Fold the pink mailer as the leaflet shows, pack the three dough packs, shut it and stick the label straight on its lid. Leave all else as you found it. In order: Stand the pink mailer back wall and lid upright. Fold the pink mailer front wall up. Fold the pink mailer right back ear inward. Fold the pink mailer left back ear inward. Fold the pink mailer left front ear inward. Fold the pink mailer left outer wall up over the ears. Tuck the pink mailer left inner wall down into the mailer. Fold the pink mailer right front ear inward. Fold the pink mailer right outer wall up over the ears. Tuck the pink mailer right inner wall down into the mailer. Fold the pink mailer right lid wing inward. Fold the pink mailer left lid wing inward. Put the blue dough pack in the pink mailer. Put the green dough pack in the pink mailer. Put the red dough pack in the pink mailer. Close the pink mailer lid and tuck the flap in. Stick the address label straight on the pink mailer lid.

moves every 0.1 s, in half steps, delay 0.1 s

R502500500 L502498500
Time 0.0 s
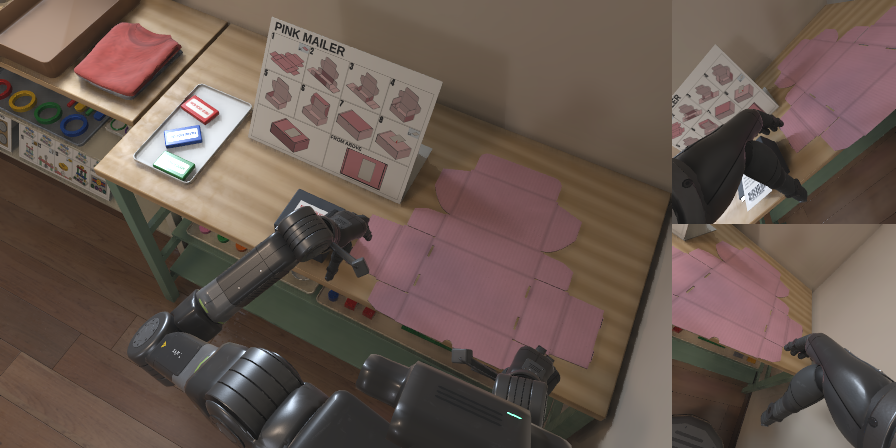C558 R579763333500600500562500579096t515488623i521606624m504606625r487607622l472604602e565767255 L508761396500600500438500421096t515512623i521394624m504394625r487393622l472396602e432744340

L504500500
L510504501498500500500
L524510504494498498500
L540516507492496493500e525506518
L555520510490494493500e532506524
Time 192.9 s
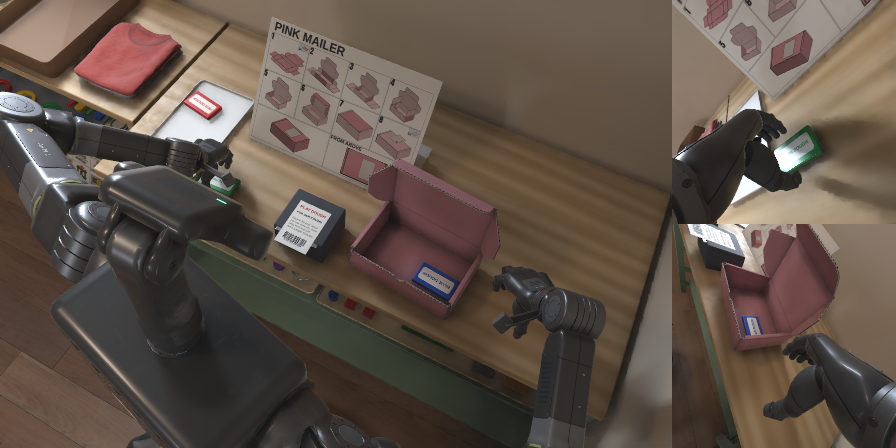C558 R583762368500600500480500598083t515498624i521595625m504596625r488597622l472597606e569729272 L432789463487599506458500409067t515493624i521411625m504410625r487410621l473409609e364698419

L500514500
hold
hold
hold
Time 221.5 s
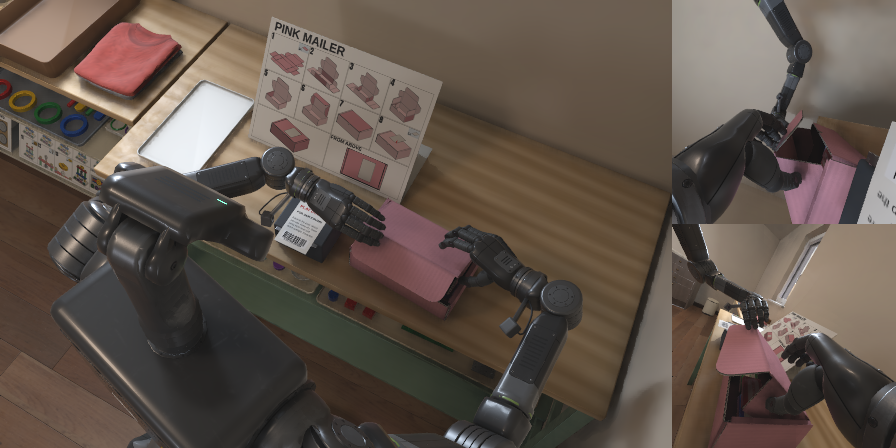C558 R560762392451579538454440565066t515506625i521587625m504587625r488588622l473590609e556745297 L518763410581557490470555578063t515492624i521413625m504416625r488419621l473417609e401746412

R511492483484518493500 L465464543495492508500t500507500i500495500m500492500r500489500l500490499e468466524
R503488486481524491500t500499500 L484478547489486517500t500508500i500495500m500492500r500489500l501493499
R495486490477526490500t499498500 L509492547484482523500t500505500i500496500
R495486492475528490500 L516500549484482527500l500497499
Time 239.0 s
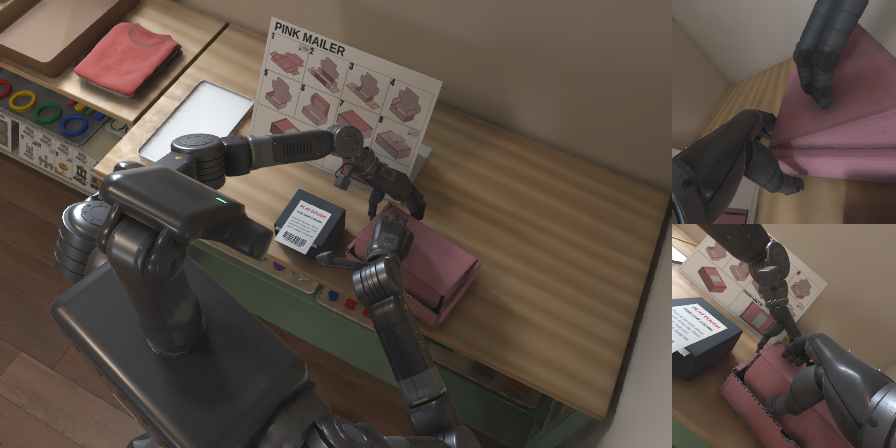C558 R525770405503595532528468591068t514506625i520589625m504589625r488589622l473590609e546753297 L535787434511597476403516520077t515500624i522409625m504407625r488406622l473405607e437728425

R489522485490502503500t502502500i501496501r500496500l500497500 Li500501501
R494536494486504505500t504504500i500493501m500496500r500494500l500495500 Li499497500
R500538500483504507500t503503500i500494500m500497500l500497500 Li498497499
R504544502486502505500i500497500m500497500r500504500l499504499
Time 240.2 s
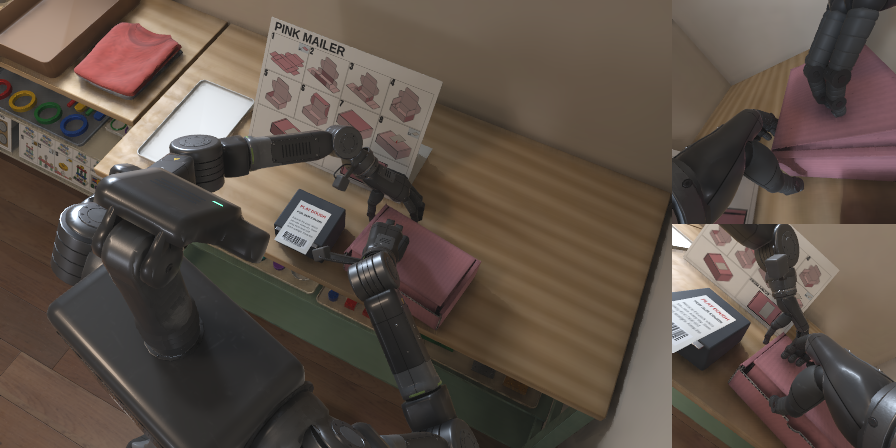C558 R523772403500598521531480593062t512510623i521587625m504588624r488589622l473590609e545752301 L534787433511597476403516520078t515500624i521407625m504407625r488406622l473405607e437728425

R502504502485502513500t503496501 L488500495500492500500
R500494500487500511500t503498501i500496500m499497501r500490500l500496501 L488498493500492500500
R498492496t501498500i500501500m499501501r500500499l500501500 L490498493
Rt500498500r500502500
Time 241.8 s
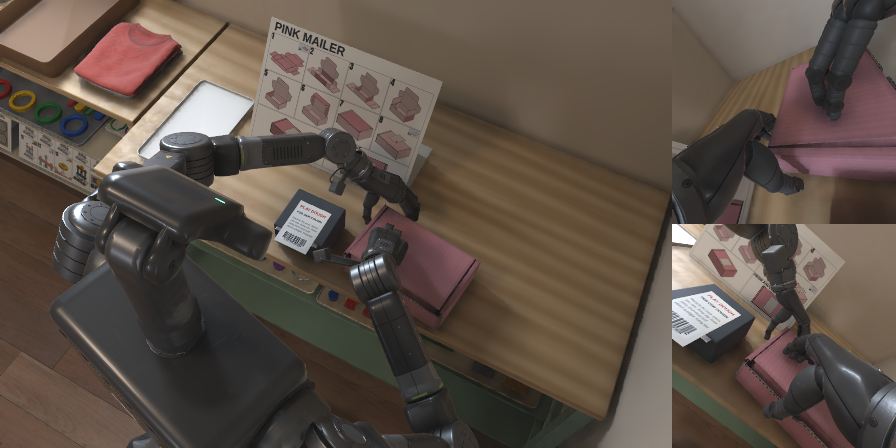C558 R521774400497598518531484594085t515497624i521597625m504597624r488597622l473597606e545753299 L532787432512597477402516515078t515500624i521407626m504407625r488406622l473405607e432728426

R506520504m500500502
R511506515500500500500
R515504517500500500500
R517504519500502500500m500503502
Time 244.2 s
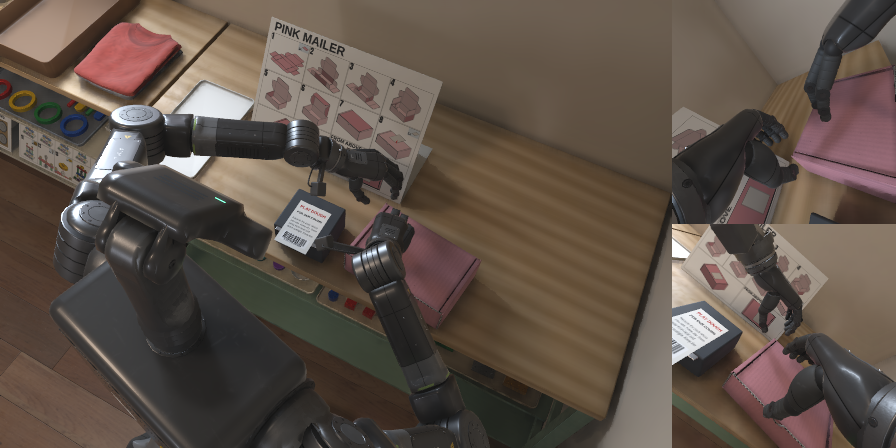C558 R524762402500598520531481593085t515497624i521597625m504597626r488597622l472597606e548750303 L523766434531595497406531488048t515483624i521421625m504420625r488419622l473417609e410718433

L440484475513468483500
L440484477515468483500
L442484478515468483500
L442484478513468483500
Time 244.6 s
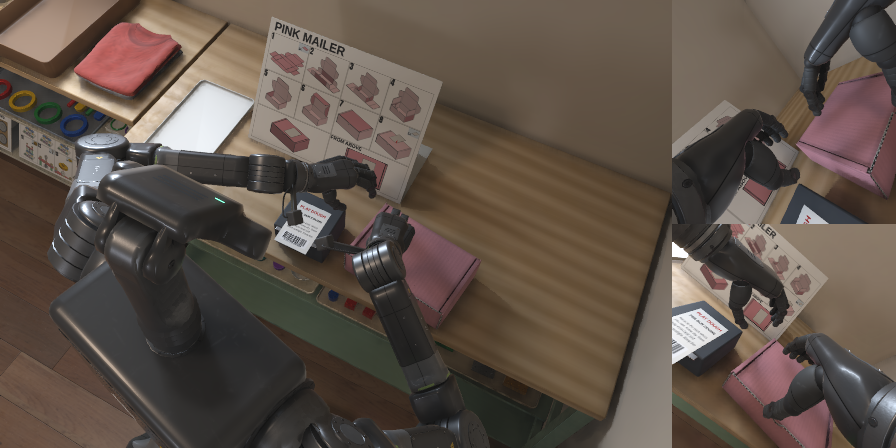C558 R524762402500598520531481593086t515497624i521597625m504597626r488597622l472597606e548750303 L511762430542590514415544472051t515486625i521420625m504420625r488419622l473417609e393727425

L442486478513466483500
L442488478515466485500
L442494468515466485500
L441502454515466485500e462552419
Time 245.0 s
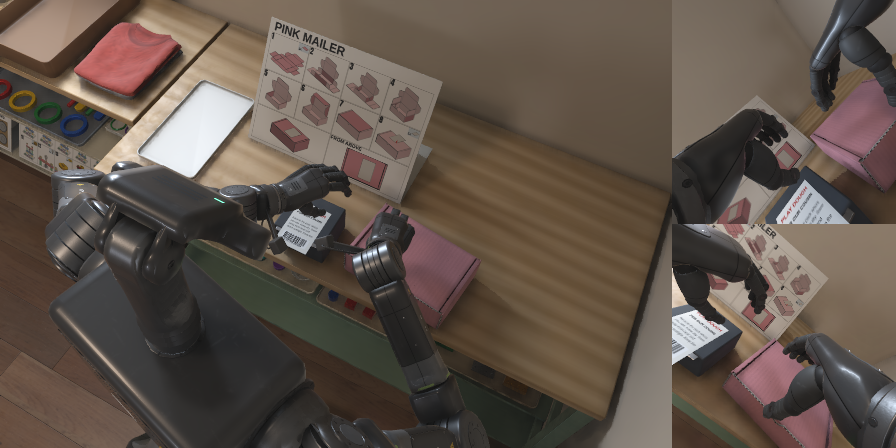C558 R524762402500598520531481593086t515497624i521597625m504597626r488597622l472597606e548750303 L499759426547582533429557459051t515486625i521420625m504420625r488419622l473417609e382737412

Re506496500 L442508442513466485500
L442510438513466485500
L440512437515466485500
L440514437515466485500
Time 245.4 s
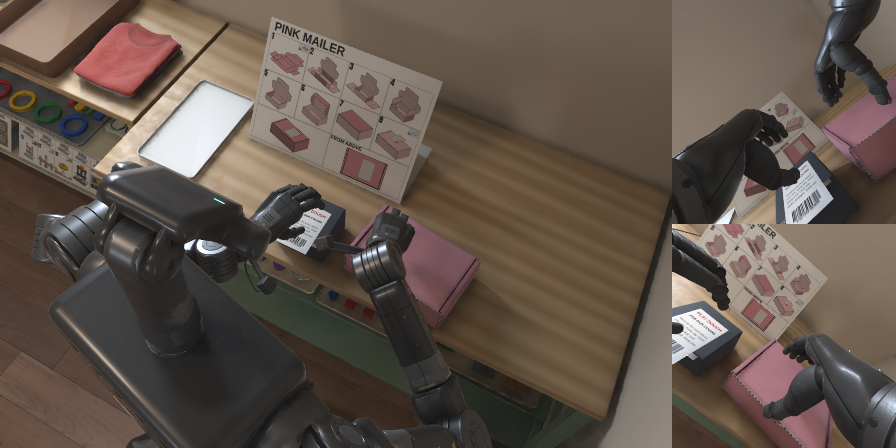C558 R524762402500598520532481593086t515497624i521597625m504597626r488597622l472597606e549749303 L487759414547572551448569450051t515486625i521420625m504419625r488419622l473417609e374747394

L446520440513470485500e477524400
L456530445511474489500e486516419
L464540451509478491500
L471544456507482492500
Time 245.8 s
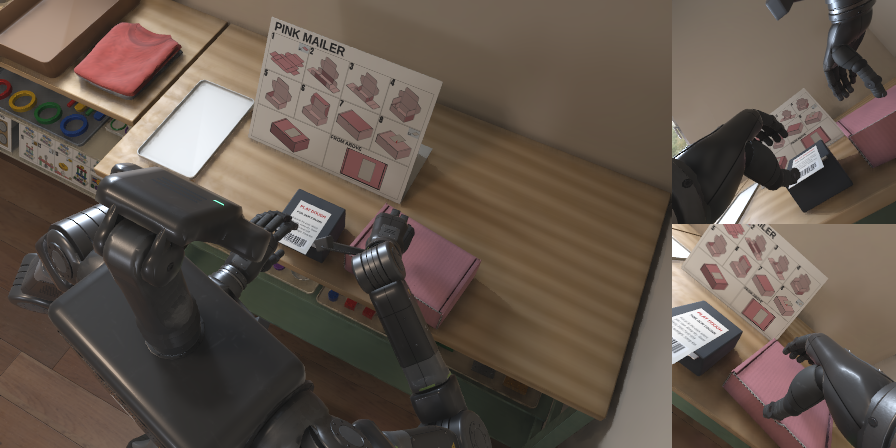C558 R524762401500598520532481593086t515497624i521597625m504597626r488597622l472597606e549749303 L476763403542562566466578448051t515486625i521420625m504419625r488419622l473417609e369752374

L480538466504488494500
L489522481504492498500
L496510494
hold
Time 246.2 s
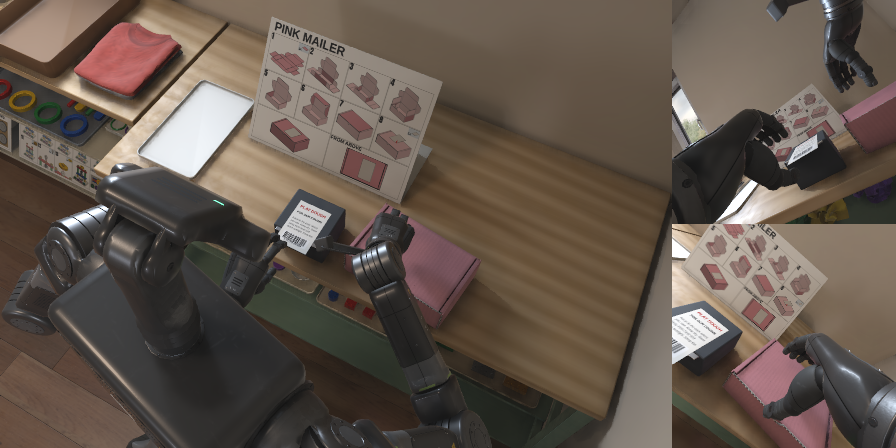C558 R524762401500598520531481593086t515497624i521597625m504597626r488597622l472597606e549749303 L472769397539558572473582449051t515486625i521420625m504419625r488419622l473417609e368753365

hold
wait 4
R504500502 L504500502
R504502504
hold
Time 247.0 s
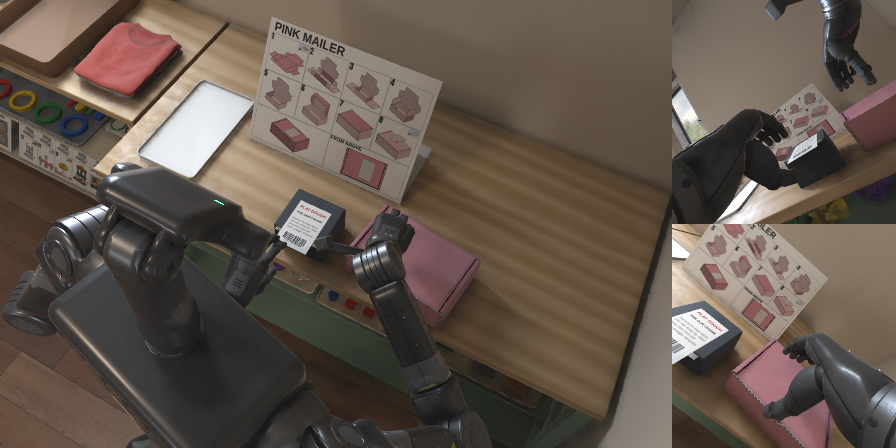C558 R524762402500598520531481593086t515497624i521597625m504597626r488597622l472597606e549749303 L472769398538558572472581449051t515486625i521420625m504420625r488419622l473417609e369754365

hold
R502498500
L502500500t500498500i500502500m500502500r500502500l500502500
L505520510506500496500t500495500i500507500m500507500r500507500l500506500
R502500500 L512542521515500491500t500495500m500510500r500510500
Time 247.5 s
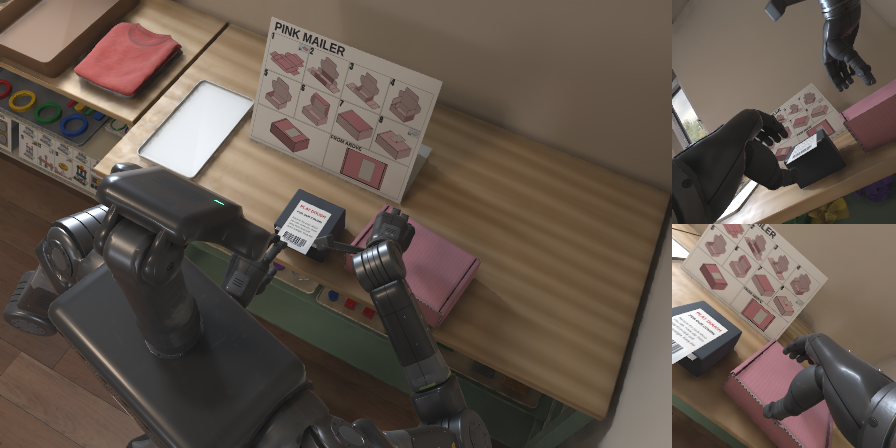C558 R524762402500598520531481593086t515497624i521597625m504597626r488597622l472597606e549749303 L472770398539558572472581449049t515485625i521421625m504421625r488420622l473419609e369754365

L518544531513500493500t500495500i500505500m500505500r500505500l500506500
L521526536t500496500i500505500m500504500r500504500l500505500
L519510536t500496500
L518504529500500500500t500497499i500502500
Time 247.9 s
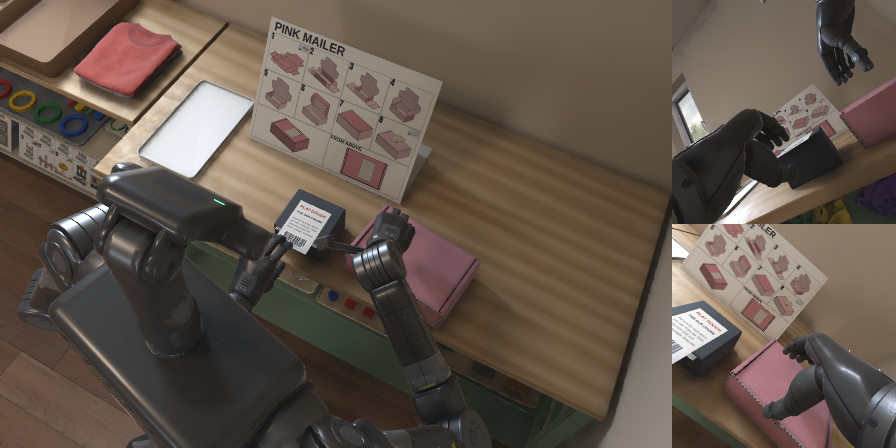C558 R524762402500598520531481593086t515497624i521597625m504597626r488597622l472597606e549749303 L476777405541551576476586455036t515479625i521429625m504429625r488428622l473426609e373756368

L516500527t501490498i500505499m500503499
L516498525t500499500i500501500m500501500
L511498517i500499500
Lm500499501
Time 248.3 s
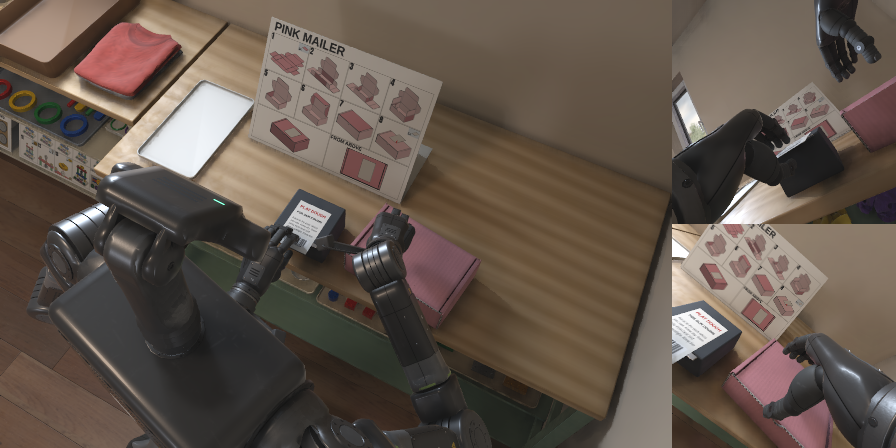C558 R524762402500598520531481593086t515497624i521597625m504597626r488597622l472597606e549749303 L479777410541551576476586455027t515474624i521432625m504431625r488429622l473427609e376757370

Lt500501500m500499500
L500498500
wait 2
Lt500496500i500504500m500504500r500505500l500504500
Lm500505500r500506500l500505500
Lt500496500i500505500r500506500l500505500
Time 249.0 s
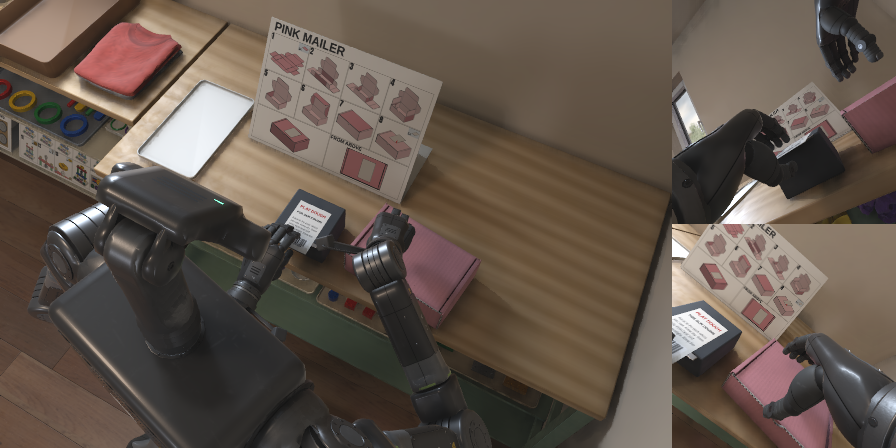C558 R524762402500598520531481593086t515497624i521597625m504597626r488597622l472597606e549749303 L479777410541551576476586455030t515475624i521431625m504431625r488430622l473428609e376757371

L502500500t500496500i500505500m500505500r500506500l500505500
Lt500496500i500505500m500505500r500506500l500504500
Lt500496500i500505500m500505500r500506500l500505500
Lt500496500i500505500m500505500r500506500l500504500
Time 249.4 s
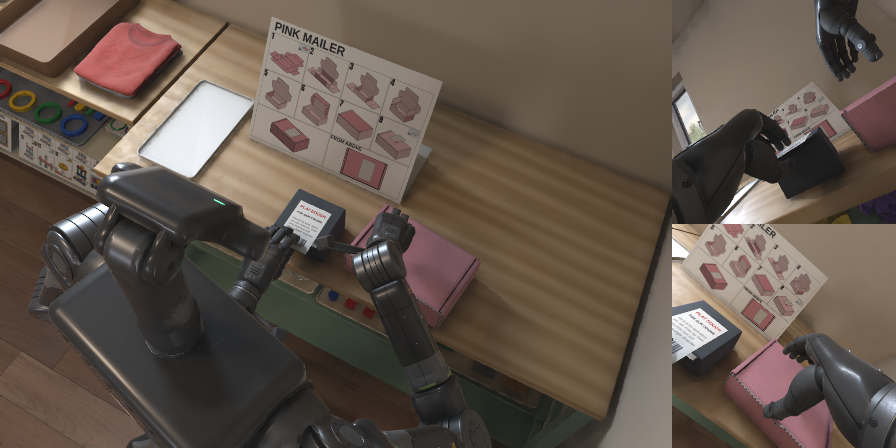C558 R524762402500598520531481593086t515497624i521597625m504597626r488597622l472597606e549749303 L479777410541551576476586455017t515470624i521437625m504437625r488438622l473435609e376757371

Lt500496500i500505500m500505500r500506500l500504500
Lt500496500i500505500m500505500r500506499l500505500
Lt500496500i500505500m500505500r500505499
Lt500496500i500502500m500500499r500501500l500505500
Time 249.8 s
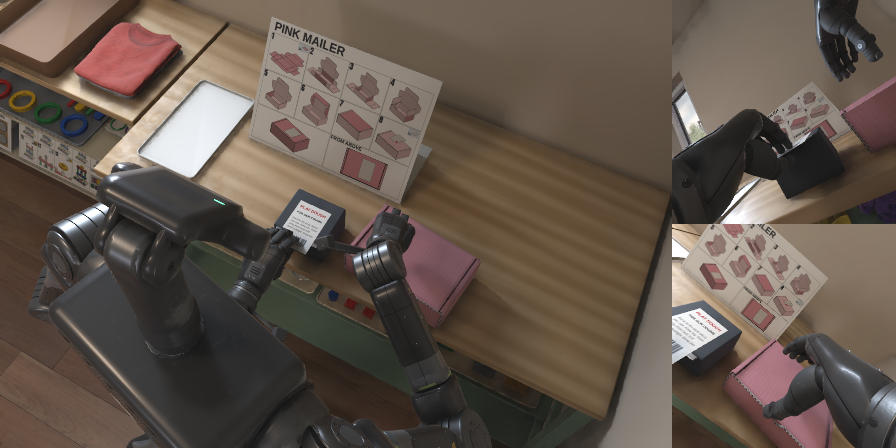C558 R524762402500598520531481593086t515497624i521597625m504597626r488597622l472597606e549749303 L479777410541551576476586455007t515465624i521443626m504443625r487446622l473440609e376757371

Lt500496500i500500499m500499499l500505500
Lt500496500
Lt500495500
Lt500498499i500502500r500502499
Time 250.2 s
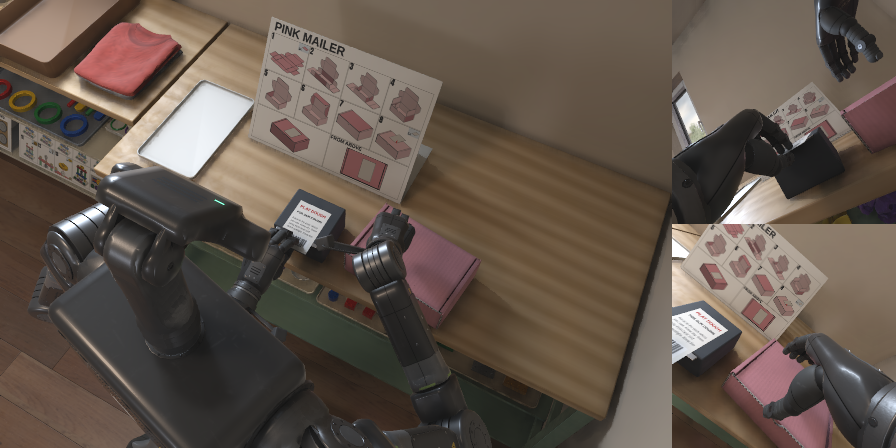C558 R524762402500598520531481593086t515497624i521597625m504597626r488597622l472597606e549749303 L479777410541551576476586455003t515462625i521444625m504443625r487446622l473446609e376757371

Lt500493497i500505499m500501500
Lt501488495i499508498m500503499r500504498
L500498500t501486495i499507497m500503499
L498494496i499507497m500503499r501503499
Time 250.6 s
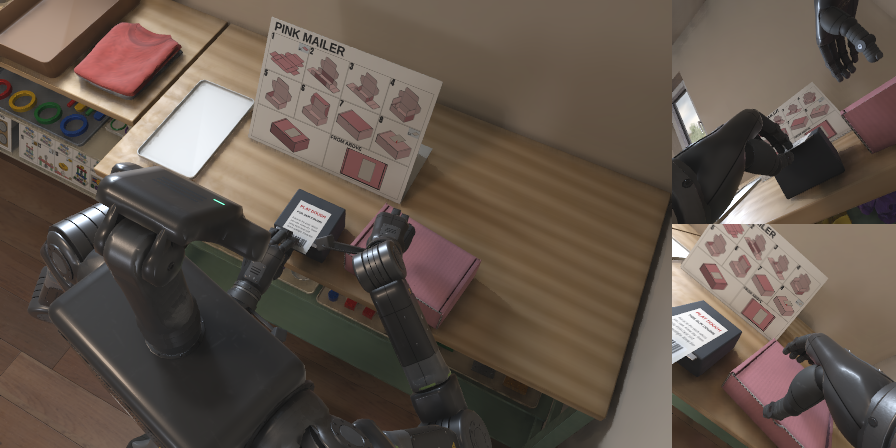C558 R524762402500598520531481593086t515497624i521597625m504597626r488597622l472597606e549749303 L479777410541551576476586455001t515460624i521445625m504443625r487446622l473447609e376757371

L495490492i500508497
L493486487t501490496r501504498
L491480481m500504498
L490474479r500503499
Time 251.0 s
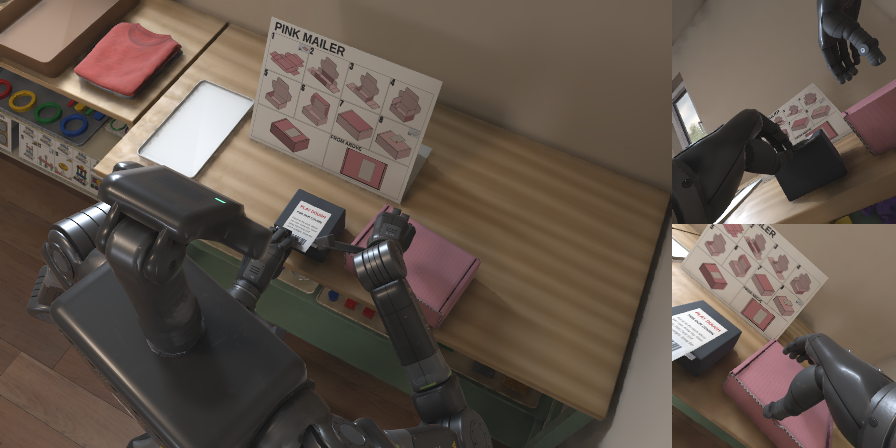C558 R524762402500598520532481593086t515497624i521597625m504597626r488597622l472597606e549749303 L478775410541551576476586455000t516457623i521445625m504444625r488447622l473447609e375757370

L491474481r500501500
L497484490
hold
hold
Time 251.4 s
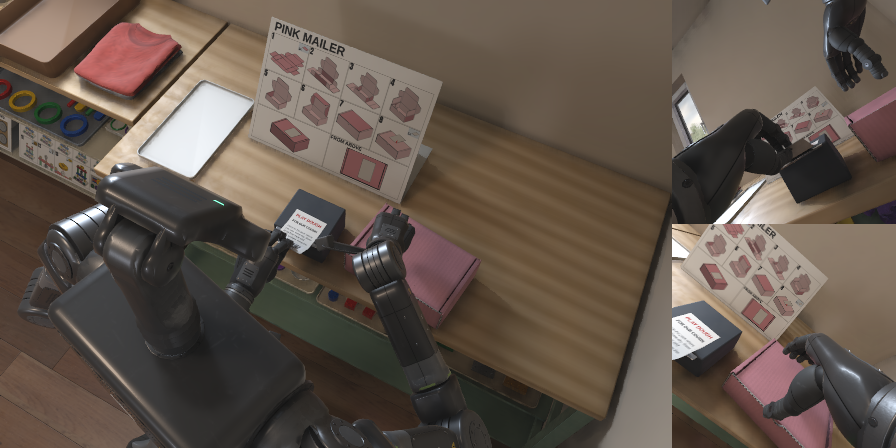C558 R524762402500598520531481593086t515497624i521597625m504597626r488597622l472597606e549749303 L476771406541551576476586455000t515457623i521446625m504445624r488449621l473447609e373756369

hold
Le505500516
Le509496543
Le515494563
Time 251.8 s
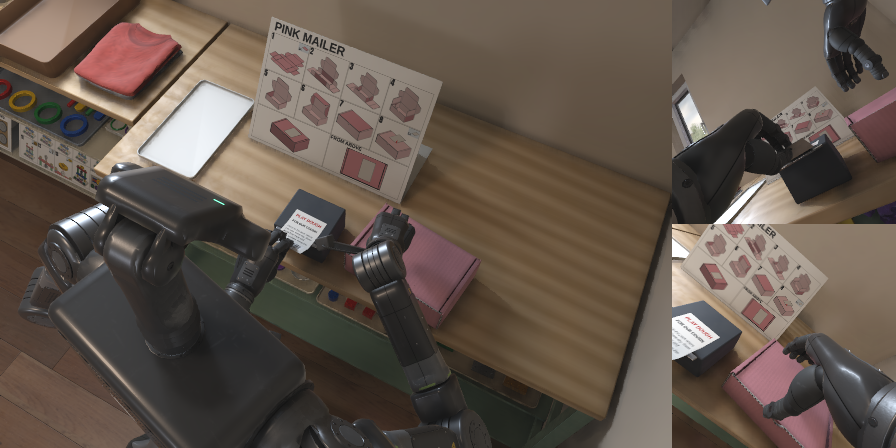C558 R524762402500598520531481593086t515497624i521597625m504597626r488597622l472597606e549749303 L476771406541551576476586455000t515457623i521446625m504445624r488449621l473447609e373756370

Le519492568
Le523490566
Le527488564
Le530488560
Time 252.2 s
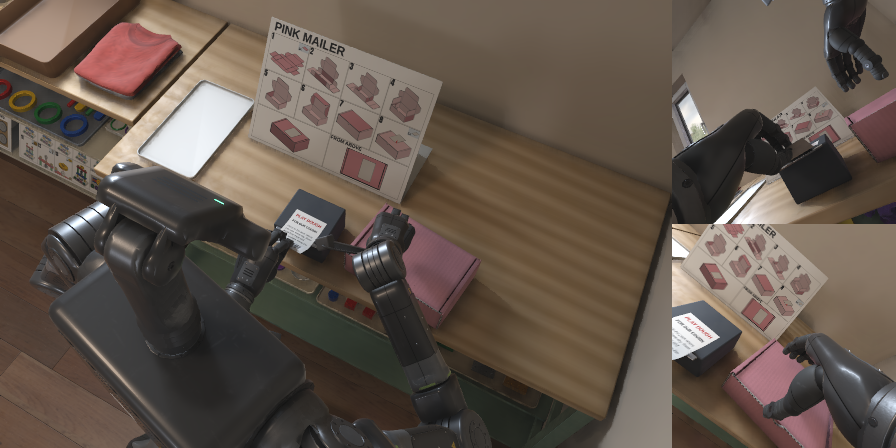C558 R524762402500598520531481593086t515497624i521597625m504597626r488597622l472597606e549749303 L476771406541551576476586455000t515457623i521446625m504445624r488449621l473447609e377754383

R506500498500496500500t500503500i500497500m500498500r500498500l500497501 L500496498t501492497i499508497e526490550
R527498494498484498500t500508500i500491500m500492500r500492500l500493503 L493478483e507494519
R549496490496472498500t500512500i500488500m500489500r500489500l500488503 L486458469e490498495
R561494487494466498500t500511500i500488500m500488500r500489500l500487501 L485442457e489502483
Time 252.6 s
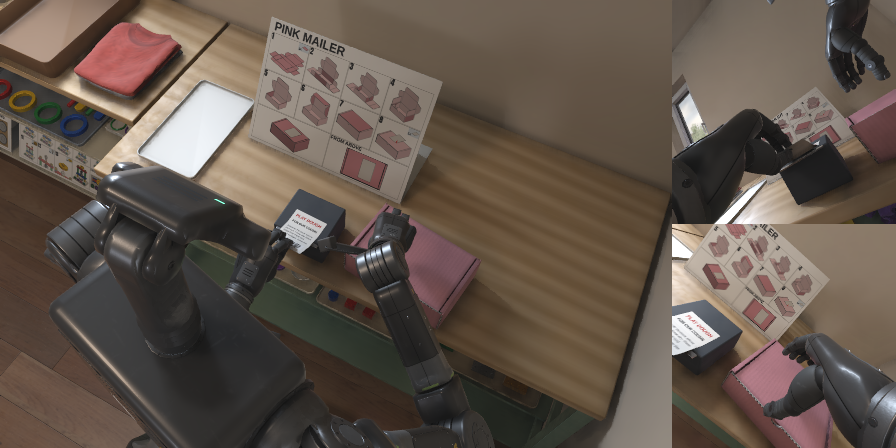C558 R526763402500598520527481594079t515500624i521593625m504595626r488594622l473593608e551748302 L476769405541551576476586455000t515457623i521446625m504445624r488449621l473447609e381752392

R563494485494464498500t500511500i500488500m500488500r500489500l500489500 L491432455e497508482
R563494487494464496500t500511500i500495500m500489500r500489500l500497500 L507424454e516520475
R565496487494464496500t500503500i500495500m500494500r500495500l500498500 L525426460e534530470
R563496489494464498500t500503500i500496500m500496500r500496500 L558450478500502500500e560536476
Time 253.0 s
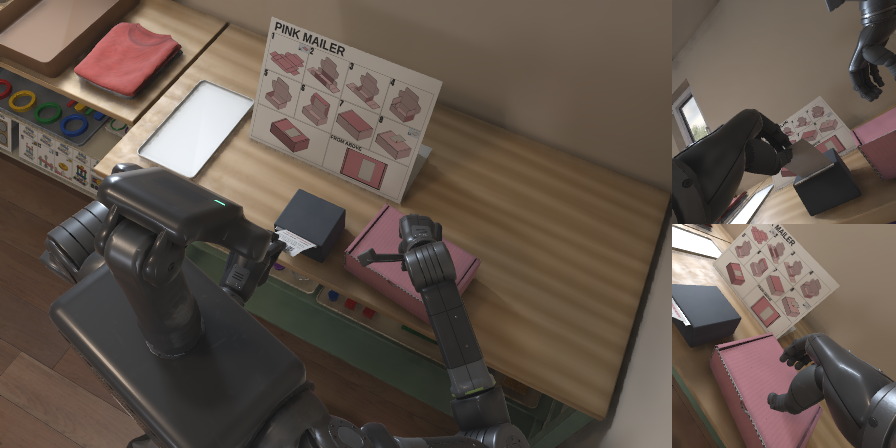C558 R538762399498599515502485599049t515514625i521579625m504579626r488580622l472579609e561739296 L474756396541551576476586455000t515457623i521446625m504445624r488449621l473447609e380754389

R563494489496464498500i500498500 L584482500500504500500e577536490
R561494489496464498500t501511498i500495499m500496499 L599498513e585532496
R561494489494464498500t500501500i500499500m500499500 L601500516500504500500e584524498
R561494489494464496500t500499500m500501500 L599498513500506500500e584518500
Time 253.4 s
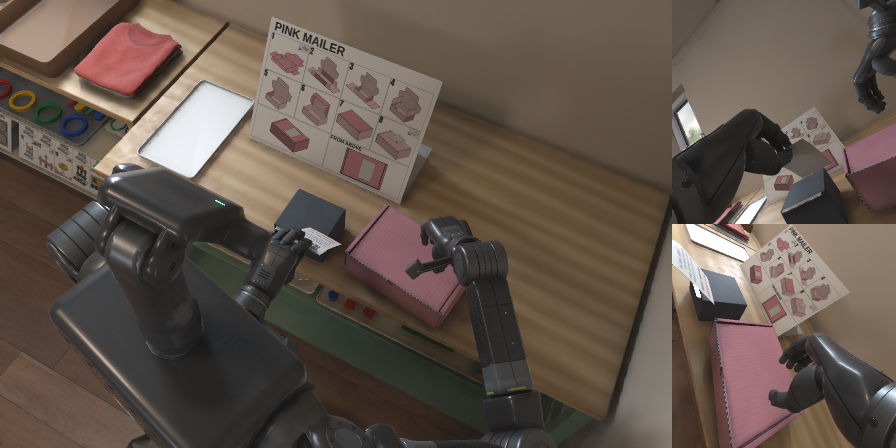C558 R551761396497599511477489597041t515519624i521575625m504575625r488576622l473578609e568730293 L489750394542551575475586455000t515457623i521446625m504445624r488449621l473447609e395761385

R559496486494464496500 L597498513500506500500e582512502
R557496486494464496500t500499500m500501500 L597500513500506500500e582508500
R559494488494462496500 L599498513500506498500e582502500
R557496488494462496500 L597500513500506498500e584498504
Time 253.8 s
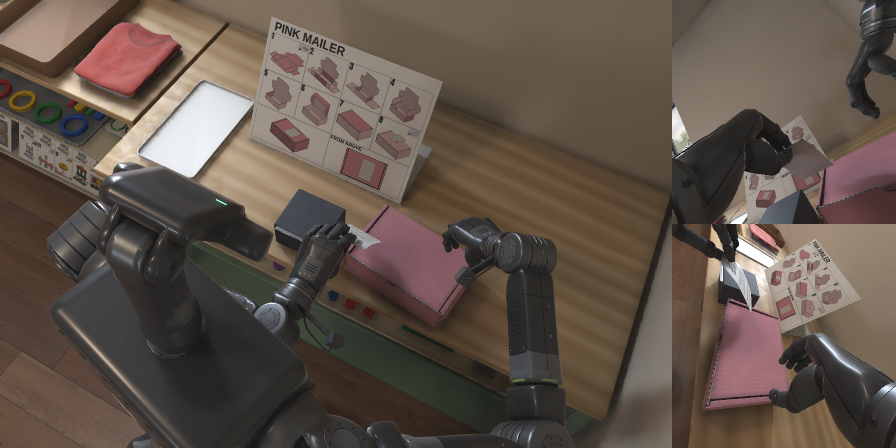C558 R564760393497600506453493588042t515518624i521575625m504575625r488576622l473578609e571725295 L510750397544551574473586456000t515457623i521446625m504445624r488449621l473447609e412764385

R559494488494464496500 L595500513e583490512
R559494488494464496500 L583500512500504500500e573486509
R555494488494466496500 L572498509498504500500t501493498i499508497e560488504
R533496492496478498500 L556498508498504500500
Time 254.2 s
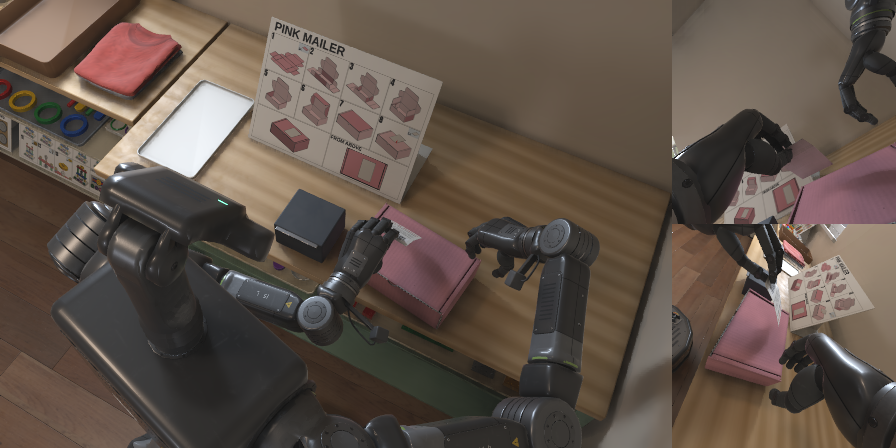C558 R576759391499600502431498573041t515518624i521575625m504575625r488576622l473578609e572719303 L530750400546551573472586457000t515457623i521446625m504445624r488449621l473447609e429763386

L546498505500504500500
L528496502
L512498501
hold
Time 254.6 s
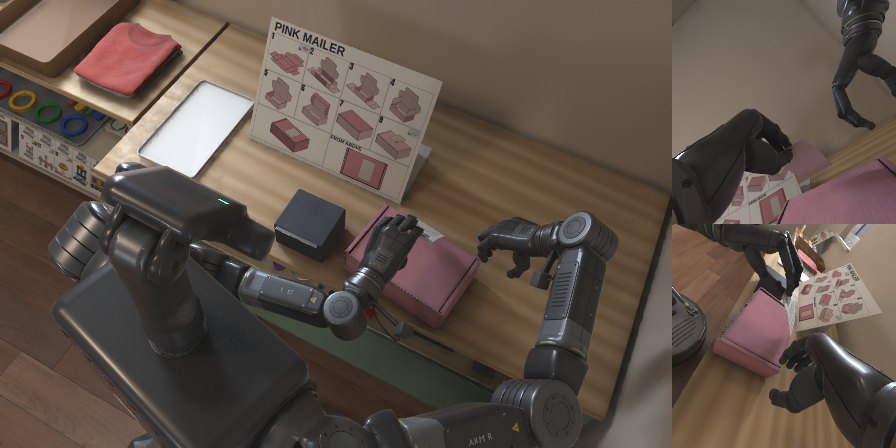C558 R581759390499600500425499566041t515518624i521575625m504575625r488576622l473578609e571717307 L540750401547551572471586458000t515457623i521447625m504445624r488449621l473447609e437761386

hold
hold
hold
hold
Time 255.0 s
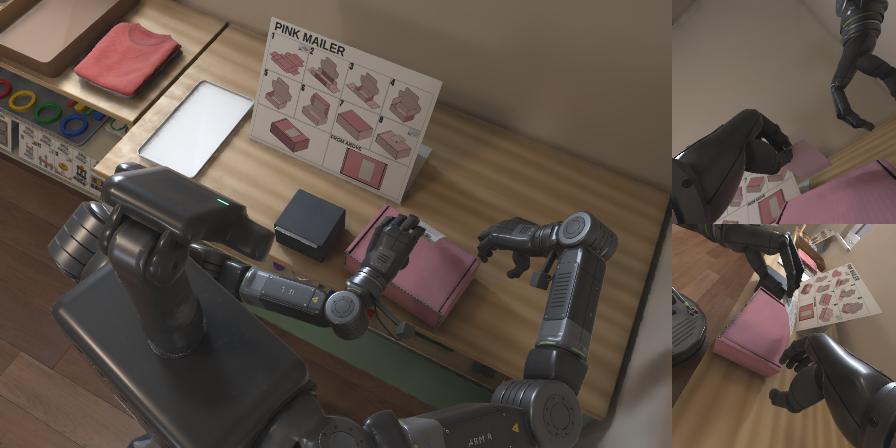C558 R581759390500600500425500566041t515518624i521575625m504575625r488576622l473578609e571717307 L541750401548551571471586458000t515457623i521447625m504445624r488449621l473447609e438761386

R494494500 L494498500
hold
L494496500
hold
hold
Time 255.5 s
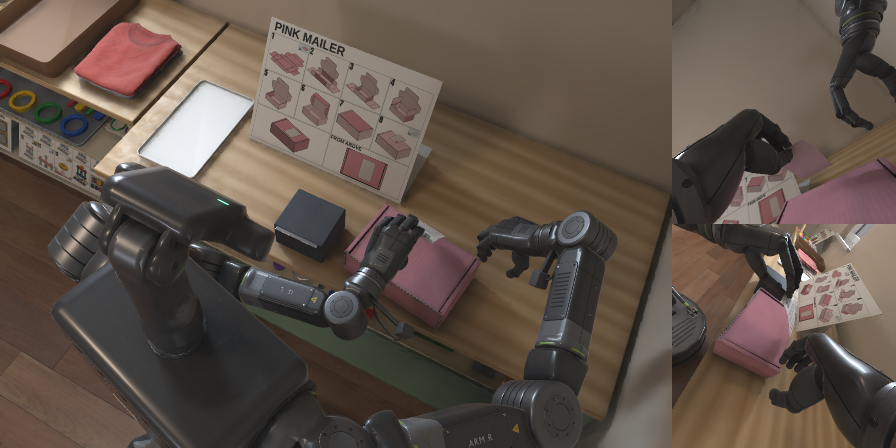C558 R580759390500600500425500566041t515518624i521575625m504575625r488576622l473578609e572717307 L540750401548551571471586458000t515457623i521447625m504445624r488449621l473447609e437761386

L498518500500502500500
L498536498500504500500
R496498500 L494542496
L492530493
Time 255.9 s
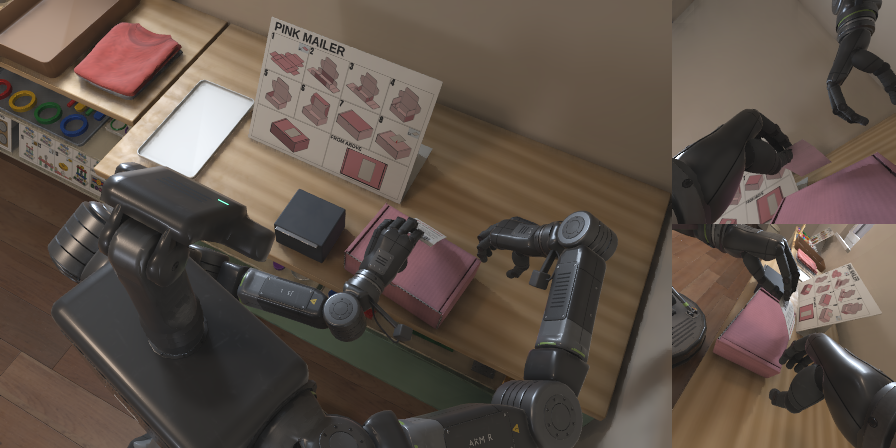C558 R581759390500600500425500566041t515518624i521575625m504575625r488576622l473578609e572717307 L540754401549551571471586458000t515457623i521447625m504445624r488449621l473447609e436761386

L489526489
R492498503 L487522485
R462502521 L487520485
R429508543 L487520487
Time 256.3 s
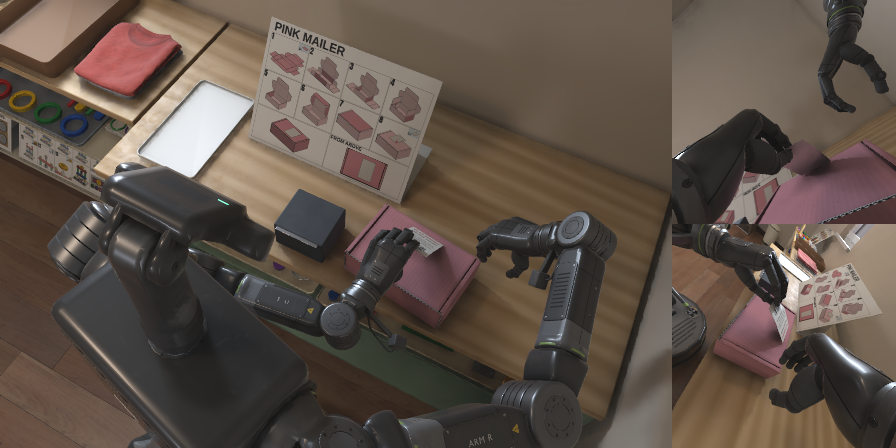C558 R580759390500600500425500566041t515518624i521575625m504575625r488576622l473578609e571717306 L539760399549551571470586458000t515457623i521447625m504445624r488449621l473447609e434763384

R408510555 L487522487
R406510555 L487522489
R406510555 L489524487e494502498
R412516552 L489524489
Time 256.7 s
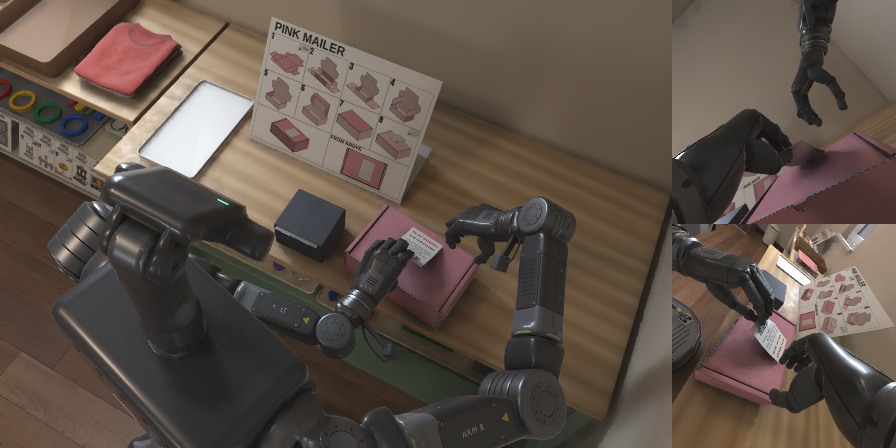C558 R564761400500600500425500566041t515518624i521575625m504575625r488576622l473578609e568721312 L537765396549551571470586458000t515457623i521447625m504445624r488449621l473447609e432764382

R420538548 L491524489i500509496m501504498l500501500
R437558541 L493524491
R462552525 L494514494
R485532511
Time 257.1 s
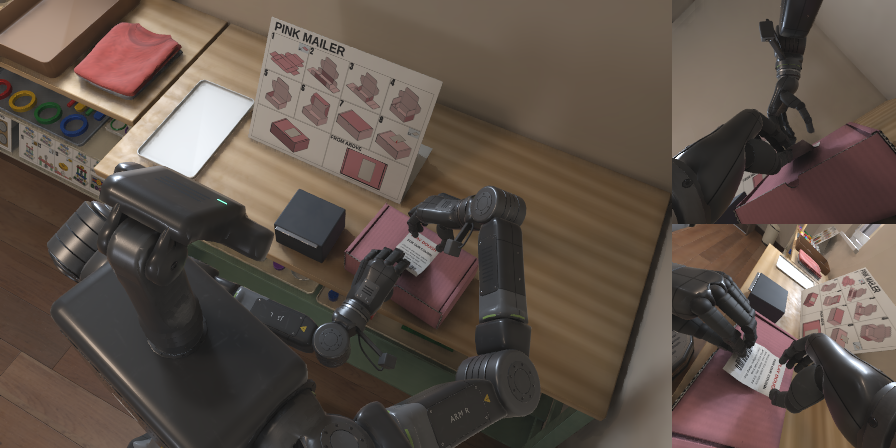C558 R548769410500600500425500566041t515518624i521575625m504575625r488576622l473578609e561725320 L535770394549551571470586458000t515458624i521447625m504445624r488449621l473447609e431764381

R498520500
R500516498
R500510498
R500510496 Lt500491497i499508497m500503499
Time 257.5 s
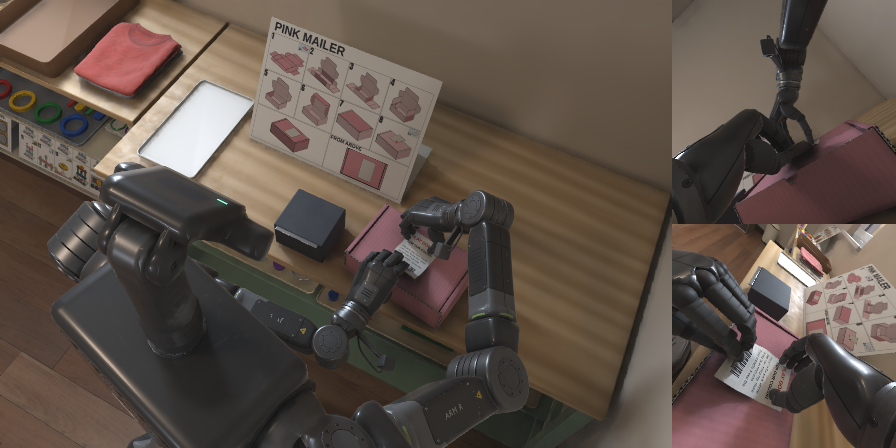C558 R546774411499600501425499566041t515518624i521575625m504575625r488576622l473578609e559727322 L535771394549551571471586458000t515458624i521447624m505446624r488449621l473448609e431764381

L500498500
Ri500501500
hold
Rm500501501
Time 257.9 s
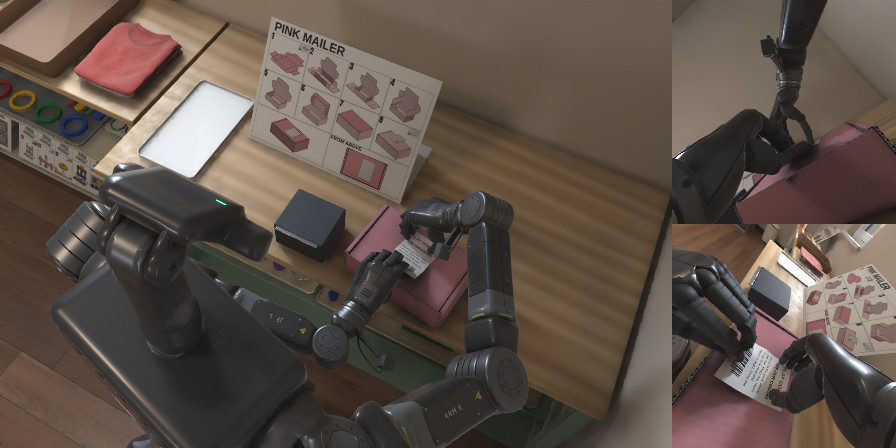C558 R546774411500600501425499566041t515518624i521575625m504575625r488576622l473578609e559727322 L535771394549551571471586458000t515458624i521448625m504446624r488449621l473448609e431764381

L502498500
hold
Rt499501501 Lt501490497
Rm500502501
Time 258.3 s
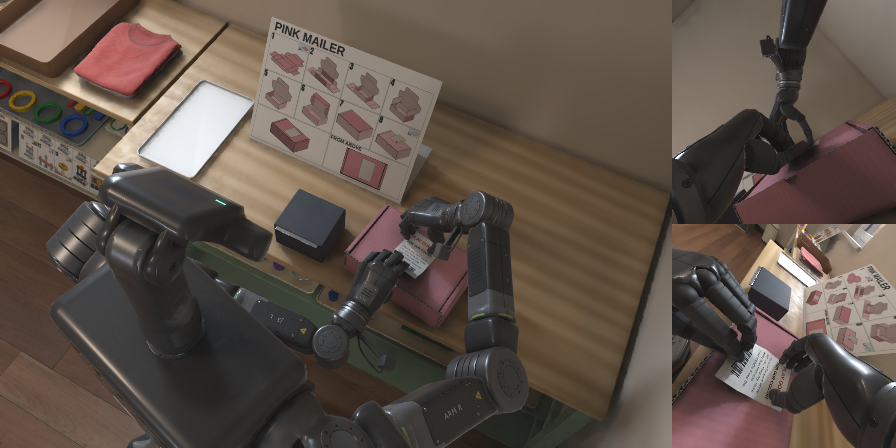C558 R546774411500600501425499566041t515518624i521575625m504575625r488576622l473578609e559727321 L535771394549551571471586458000t515458624i521448625m504446624r488449621l473448609e431764381

hold
R500510498498500500500
Lt501495498i499504498m500501499
L500500500t499500500i500501500m500501500
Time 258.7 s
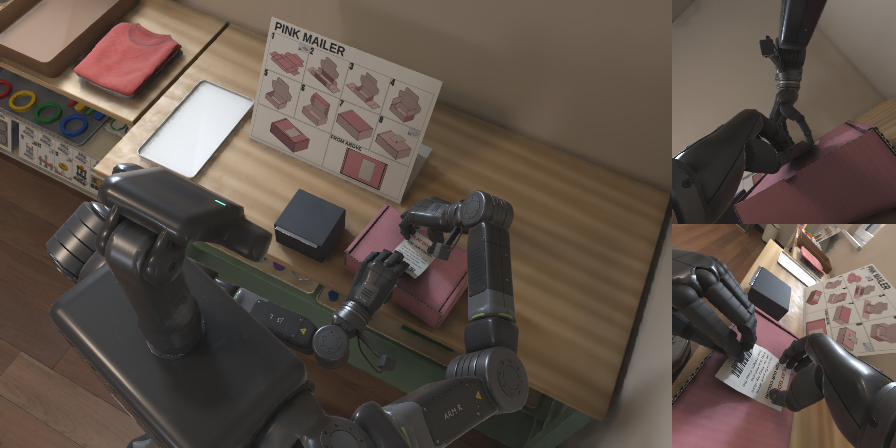C558 R546774411500600500425500566041t515519625i521575625m504575625r488576622l473578609e559727322 L535771394549551571471586458000t515458624i521447625m504446624r488449621l473448609e431764381

Lt500501500i500499500m500499500r500499500l500499500
Rm500502501 Lt500502500i500498500m500498500r500498500l500498500
Lt500502500i500497500m500497500r500497500l500497500
Rt500500499 Lt500503500i500497500m500497500r500496500l500496500
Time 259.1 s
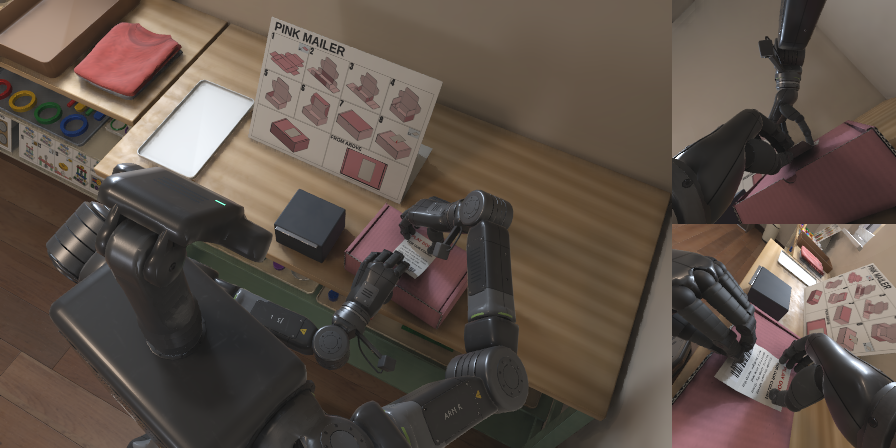C558 R546774411500600500425500566041t515519625i521575625m504575625r488576622l473578609e559727322 L535771394549551571471586458000t514459624i521446625m504445624r488448621l473447609e431764381

Lt501511500i500492500m500491500r500489500l500492500
Lt501516500i500489501m500489501r500488500l500490500
Rm500503501 Lt501516499m500492501r500490501l501491500
Lt501512499i500495500r500494501l500492500
